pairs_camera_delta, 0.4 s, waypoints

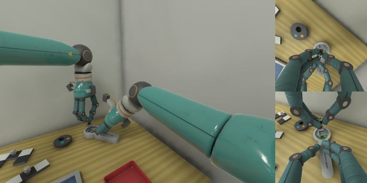R -136 143 446, -63 58 52, 45 -27 85, 4, tips 0 -11 145, 12 9 146, -12 11 147. L -192 102 467, 0 96 29, 38 -26 89, 5, tips 0 11 145, 12 -13 146, -12 -9 145. Base. Camera 1090, 0 -96 -29

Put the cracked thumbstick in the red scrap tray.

R: position x=+2 y=+12 z=+3 rotation rx=-0.9 ry=+0.2 rz=-0.4 grip=+8 thumb thumb_x=+0 thumb_y=+0 thumb_z=+0 index index_x=+0 index_y=-1 index_z=+0 middle middle_x=+0 middle_y=+15 middle_z=+5 | L: position x=-17 y=+8 z=-57 rotation rx=-0.9 ry=-6.6 rz=-1.9 grip=-1 thumb thumb_x=+0 thumb_y=+0 thumb_z=+0 index index_x=+0 index_y=+1 index_z=+0 middle middle_x=+0 middle_y=+1 middle_z=-1 | base forward=+0 left=+0 turn_left=+0.0
